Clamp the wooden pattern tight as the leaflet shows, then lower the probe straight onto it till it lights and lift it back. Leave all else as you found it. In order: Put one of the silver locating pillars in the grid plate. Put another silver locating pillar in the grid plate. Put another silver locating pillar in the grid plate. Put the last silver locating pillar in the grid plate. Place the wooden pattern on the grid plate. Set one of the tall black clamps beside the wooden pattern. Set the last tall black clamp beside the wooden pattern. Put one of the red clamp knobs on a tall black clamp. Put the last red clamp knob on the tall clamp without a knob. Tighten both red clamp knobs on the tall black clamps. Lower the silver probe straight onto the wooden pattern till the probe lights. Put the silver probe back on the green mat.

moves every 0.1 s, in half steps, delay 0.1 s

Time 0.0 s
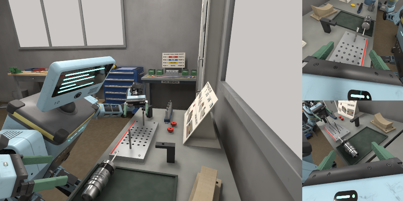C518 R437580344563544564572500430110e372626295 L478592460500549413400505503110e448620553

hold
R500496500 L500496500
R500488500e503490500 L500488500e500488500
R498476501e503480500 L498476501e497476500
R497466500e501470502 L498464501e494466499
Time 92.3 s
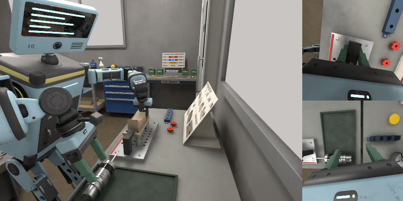C518 R463583344538592498496500400078e378540304 L489609498507595530598500478030e459547554

hold
hold
L500500500500500500524
hold
hold
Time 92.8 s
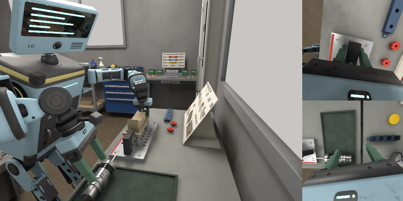C518 R463583344538592498496500400078e378540304 L489609498507595530598500478052e459547554

hold
L500498500
L499478496
L499450488500504500500
L499424481500516500500
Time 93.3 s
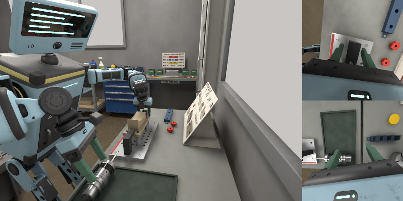C518 R463583344538592498496500400078e378540304 L489606497507595530597500478054e459545553

L502412479500532500504
L521422477500548500500
L539450479502560499500
L553488481502568499500e502488493
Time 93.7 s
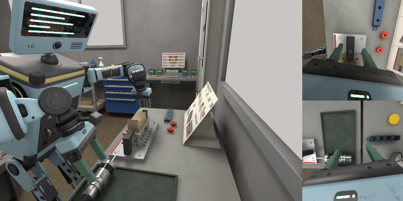C518 R463583344538592498496500400078e378540304 L490591493514595528590500457058e460540552

L560518481502574499500
L561532482500576497500
L559536482499576498500
L559536482499578498500e496514508
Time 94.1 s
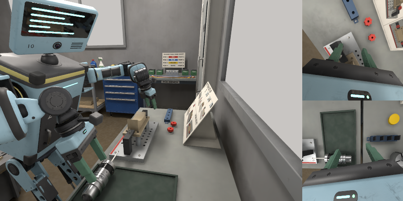C518 R463583344538592498496500400078e378540304 L503592489527595518555501416058e460540551

L556536481500578497500e496512508
L556536481499576496500
L555540480498576497500
L556546479498576497500
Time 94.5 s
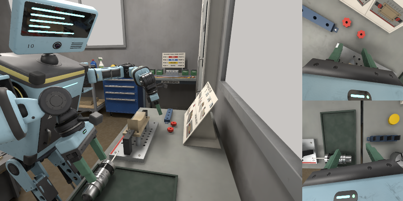C518 R463583344538592498496500400078e378540304 L515600485533594501499501400058e460543552

L552554479499574498500
L538552484499558498500
L525544487498540497500
L511528492499522498500
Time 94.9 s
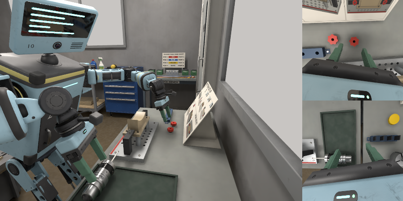C518 R463583344538592498496500400078e378540304 L526610480529594484450501414058e461549550

L503512498500510500500
hold
hold
L500502500
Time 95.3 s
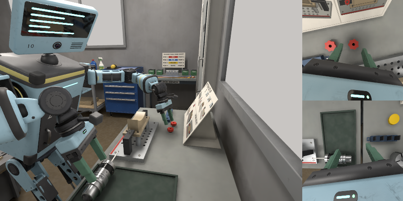C518 R463583344538592498496500400078e378540304 L527614479527594480440501420058e462551548

hold
hold
hold
L501516494
L502534489497500500500e505508489
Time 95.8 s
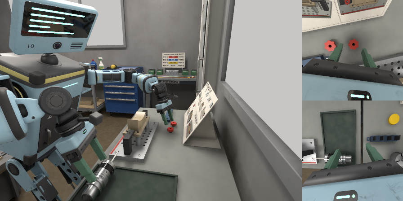C518 R463583344538592498496500400078e378540304 L527614479528594480440501420058e462552548

L506546488
L511546492
L510544493
L508530494
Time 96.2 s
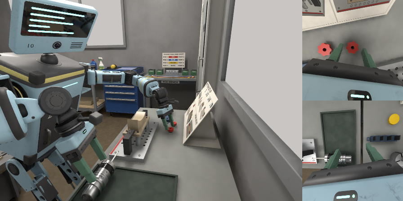C518 R463583344538592498496500400078e377540304 L528623477527594479440500420058e463555545

L503514498
L500504500
hold
L500500500500500500460
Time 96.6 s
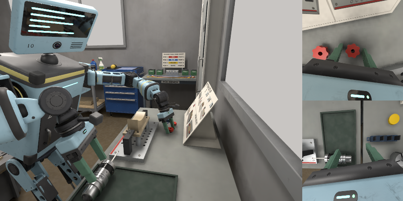C518 R463583344538592498496500400078e377540305 L529627477528594479440500420058e463557544

L500500500500500500460
L500500500500500500460
L500500500500500500490
L500500500500500500490
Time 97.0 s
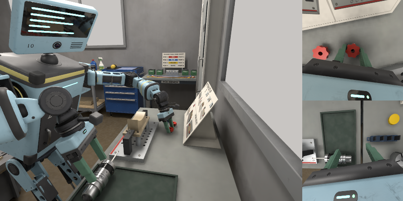C518 R463583344538592498496500400078e377540305 L529627477528594479440500420038e463557544

L500500500500500500490
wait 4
L499476498500502500500
L498448497500504500500
L489420488500508500500
L476408481501514502500
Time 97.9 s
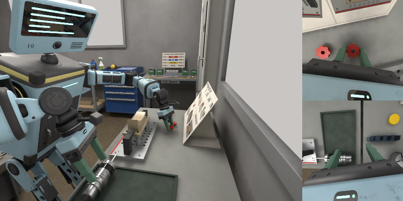C518 R463583344538592498496500400078e377540305 L529620476527594478439500421038e463553545

L465404469500518500500
L452412458500520500500
L443420450501520502500e504458495
L440424445501522502500
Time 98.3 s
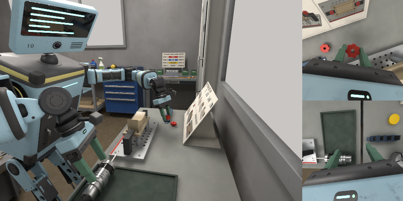C518 R463583344538592498496500400078e378540304 L520600468525594475429500430038e463544546

L435432441500524500500
L432438438500524500500
L427450434501524502500
L423458432501524502500
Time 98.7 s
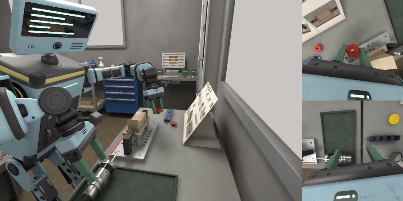C518 R463583344538592498496500400078e378541304 L506585455520594472418501443038e465538541

L421474429500522500500
L420486427500522500500e513484456
L417502427500522500500e513490451
L419516430500520500500e514498448
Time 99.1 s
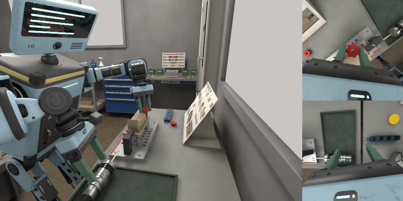C518 R463583344538592498496500400078e378540305 L488580440515594470409501458038e468534532

L428536436501516502500e514510448
L441544446498514501500
L465546469498510501500
L485542489
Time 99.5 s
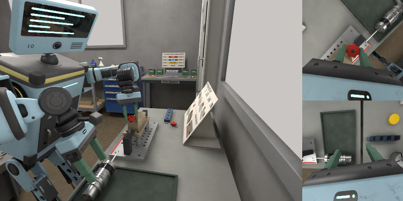C518 R463583344538592498496500400078e378540304 L474588427511594468405501470038e470538522

L497526500
L500512500
hold
hold
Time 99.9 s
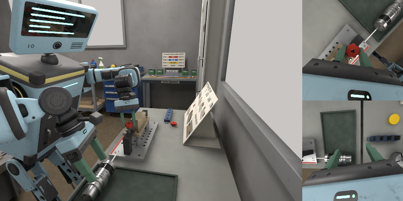C518 R463583344538592498496500400078e378540304 L473593427510594468404500470038e470540522

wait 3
L501502502
L503506500
L503510500
L500510500
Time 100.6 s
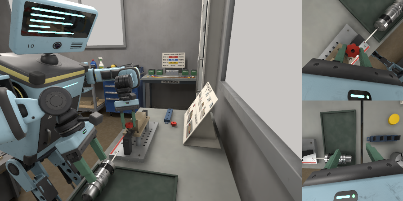C518 R463583344538592498496500400078e378540304 L473594427510594468404500470038e470541522

L500510500
L501512502
L501510502
L501510502
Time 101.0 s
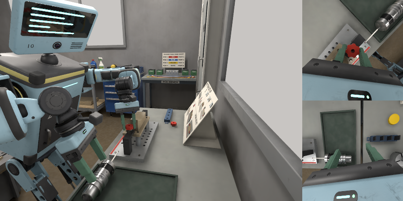C518 R463583344538592498496500400078e377540304 L473596427510594468404500471038e470542522

L501510502
L503510500
L503510500
L503512500
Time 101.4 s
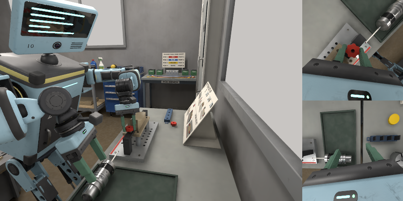C518 R463583344538592498496500400078e377540304 L473598427510594467404500471038e470543522

L503516500
L503500500
hold
hold
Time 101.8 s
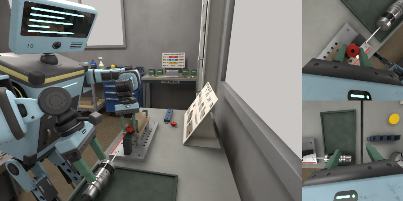C518 R463583344538592498496500400078e377540304 L473598427510594467404500471038e470543522

hold
hold
hold
L503500500502500499520
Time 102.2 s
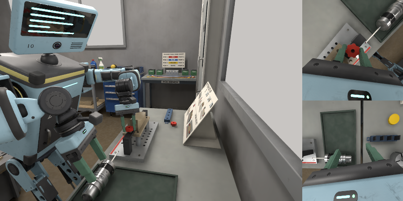C518 R463583344538592498496500400078e378540304 L473598427510594467404500471038e471543522

hold
hold
hold
L498488504
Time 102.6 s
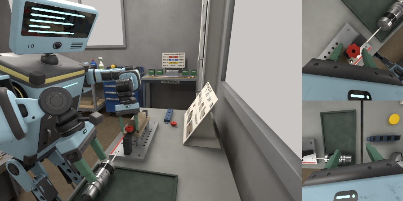C518 R463583344538592498496500400078e378540304 L474598427510594468404501470058e471543522

L497466510
L501444519500496500500
L510430527500490500500
L526436543500482500500
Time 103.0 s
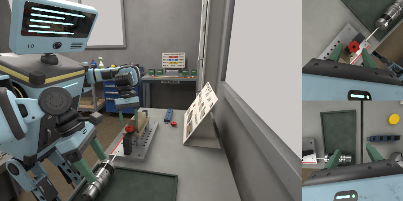C518 R463583344538592498496500400078e377540304 L474587431512594468406501467058e470538526

L546458563500476500500
L561486577501474502500e482492563
L571506580501472502500e480502561
L573518580500468500500e480510557
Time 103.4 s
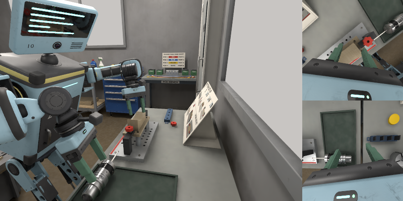C518 R463583344538592499496500400078e377540304 L485582444516594471412500452058e467535535

L571524580500466500500
L571526580501466502500
L571526580503466500500
L571526580503464500500
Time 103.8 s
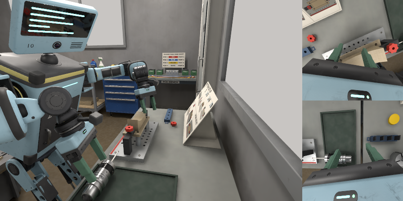C518 R463583344538592499496500400078e377540304 L502588463523595477429500429058e462539548

L571526580500464500500
L571524580500464500500e486504525
L571526580502466499500
L568530576502468499500
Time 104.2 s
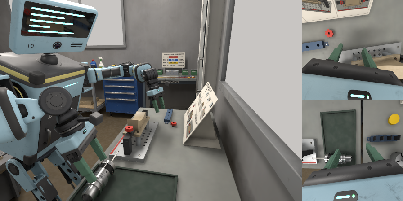C518 R463583344538592498496500400078e377540304 L518593481528595485451500413058e459541554

L566538573501470502500
L563550566501470502500
L555566554500474500500
L540568538500480500500
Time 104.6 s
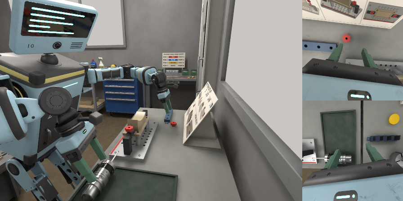C518 R463583344538592498496500400078e377540304 L530602494529595491469500405058e459544554

L524556519502486499500
L512536506500492497500
L503518500
L500506500500498500500
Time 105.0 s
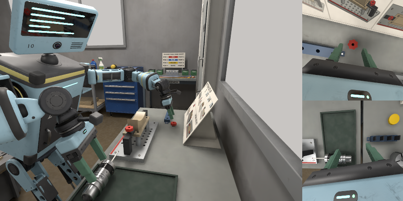C518 R463583344538592498496500400078e377540304 L534613498531595493478500402058e460550552

L502502499
hold
hold
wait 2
L499512498
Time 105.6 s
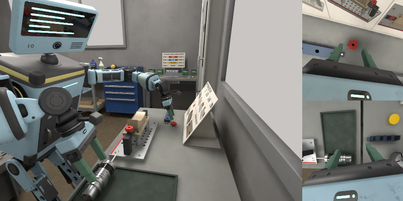C518 R463583344538592498496500400078e378540304 L535613498530595494478501402058e460550552

L499524496
L504536495
L508540497
L509540499
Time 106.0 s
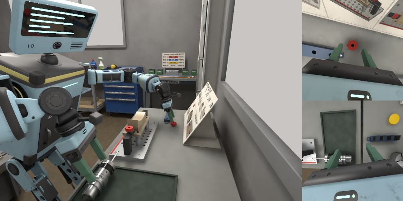C518 R463583344538592498496500400078e378540304 L535618497530595494478500402058e460552551

L509536499
L507528500
L504520499
hold
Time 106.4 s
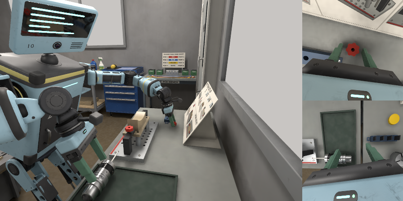C518 R463583344538592498496500400078e378540305 L537626497530595494478500402058e461556548

hold
L500500500499500498460
L500500500500500500460
L500500500500500500460
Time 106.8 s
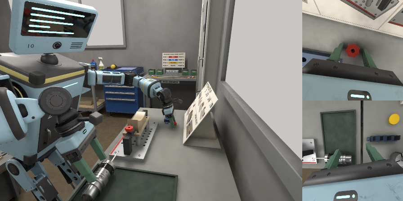C518 R463583344538592498496500400078e378540304 L537627497531595493478500402043e461556548

L502500499500500500461
hold
hold
hold
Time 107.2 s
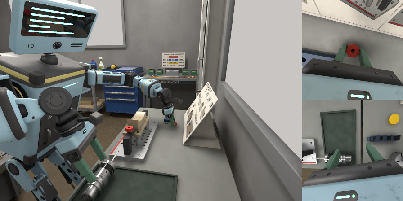C518 R463583344538592498496500400078e377540304 L537627497531595493478500402038e462556547

L498476501e499482506
L493452500e497470512
L475432496
L452426493
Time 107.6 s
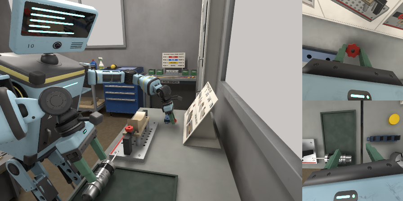C518 R463583344538592498496500400078e377540304 L534618496531595494478500402038e460551550

L434426491
L423436489
L416440490
L413442489
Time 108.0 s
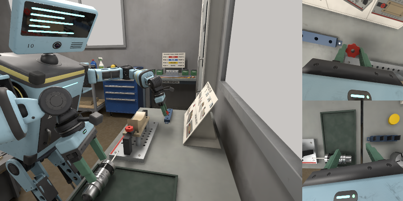C518 R463583344538592499496500400078e377540304 L521605495531595494478501402038e456546557

L412442488
L413444487500502503500e477472527
L415448488
L416454490
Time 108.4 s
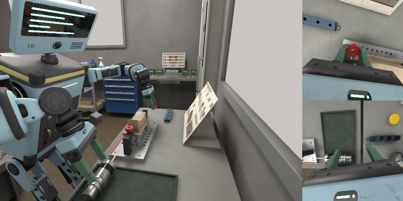C518 R463583344538592499496500400078e378540304 L500591492531595493478500403038e449540566

L429474490
L445500493
L469522495
L489530498
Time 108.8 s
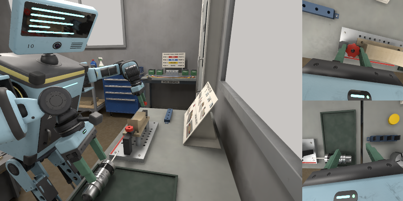C518 R463583344538592499496500400078e378540304 L488589490531595493478500403038e447539568

L497524500
L500512500
hold
L500502500
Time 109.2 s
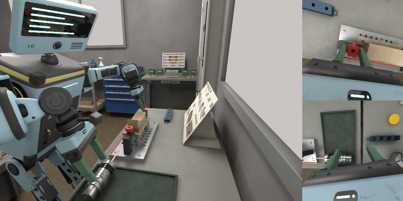C518 R463583344538592498496500400078e378540304 L488593490530595493478500403038e447541568

hold
L500500500
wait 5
L500502500
L500506497
L502510496
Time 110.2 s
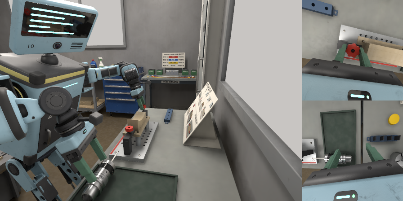C518 R463583344538592498496500400078e378540304 L488593490530595493478500403038e448542568

L502512499
L500510500
L500510500
L500510500
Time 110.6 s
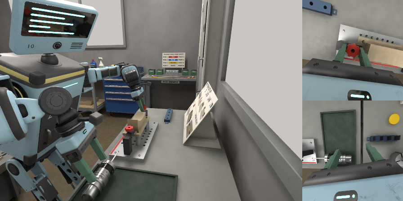C518 R463583344538592498496500400078e378540304 L488596490530595493478500403038e448543568

L500512500
L500512500
L500512500
L500512500
